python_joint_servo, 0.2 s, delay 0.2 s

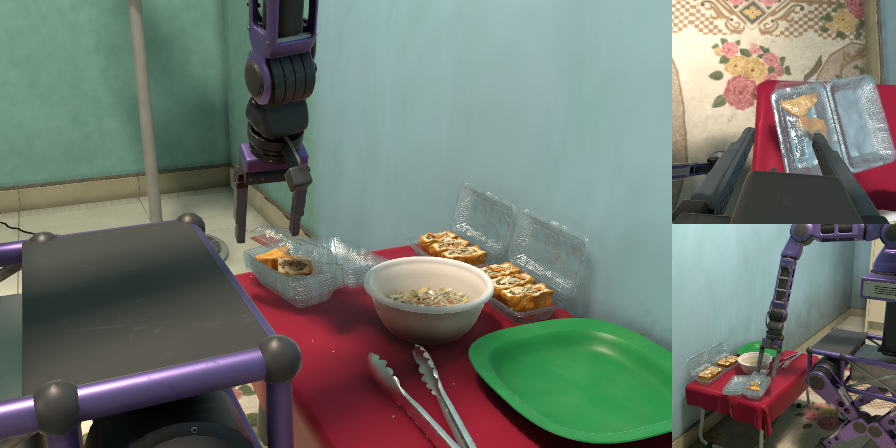R joints -11 87 18 87 -91 -4 15, 427 297 105, 2 39 -92, 100 -6 0, 65. Torso joints 6. Camera 161 -570 434, 37 87 -33, 92 -39 -1
arm.servo_j([-0.193, 1.514, 0.322, 1.523, -1.583, -0.065, 0.266])
arm.gripper.move(0.065)
torso.move(0.006)

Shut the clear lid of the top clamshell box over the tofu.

arm.servo_j([-0.265, 1.513, 0.248, 1.531, -1.307, -0.137, 0.060])
torso.move(0.004)
